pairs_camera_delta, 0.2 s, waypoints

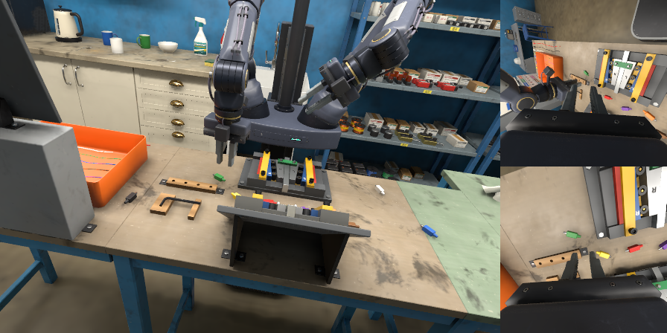R -67 -18 770, -10 84 53, 95 24 -20, 22. L 149 -163 749, -77 48 42, 63 71 33, 24. Base. Camera 487, 10 -85 -52

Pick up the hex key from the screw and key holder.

R: position x=-26 y=+12 z=-26 rotation rx=+2.7 ry=-23.2 rz=-14.4 grip=-1 | L: position x=+0 y=+2 z=+1 rotation rx=-0.4 ry=+0.7 rz=+0.0 | base forward=-1 left=+0 turn_left=+0.0
